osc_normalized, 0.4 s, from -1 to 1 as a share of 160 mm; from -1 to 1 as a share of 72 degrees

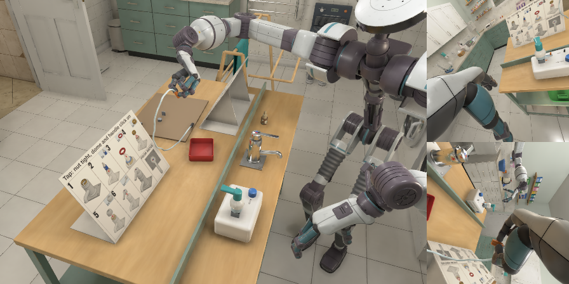R 645 -503 335, 82 5 -57, -3 100 4, 0, tips 24 43 133, 27 71 136, 9 55 79. L 752 229 232, 0 0 -100, -83 56 0, 119, tips 22 14 152, 30 -130 154, 6 -130 154. Base. Camera 1320 396 985, -55 -56 -62, -72 70 0

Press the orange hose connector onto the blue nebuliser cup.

[0.350, 0.564, 0.066, 0.004, -0.115, 0.104, 0.99, 0.000, 0.000, 0.000, 0.000, 0.000, 0.000, 0.000, 0.000, 0.000, 0.000, 0.000, 0.000, 0.000, 0.000, 0.000, -1.00, 0.000, 0.000, 0.000, 0.000, 0.000, 0.000, 0.000, 0.000, 0.000, 0.000, 0.000, 0.000]
